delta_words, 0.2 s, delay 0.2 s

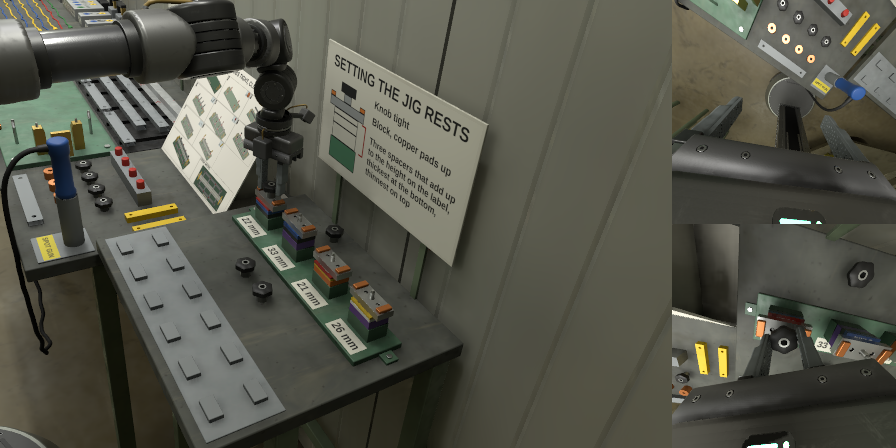R -74 583 1047, 0 100 0, 85 0 -53, 34. L -630 333 1094, 0 100 0, 79 0 -61, 110. Base. Camera 683, 5 53 84, 100 -10 0

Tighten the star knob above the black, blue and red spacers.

R right 0 cw 1 open 11 L right 0
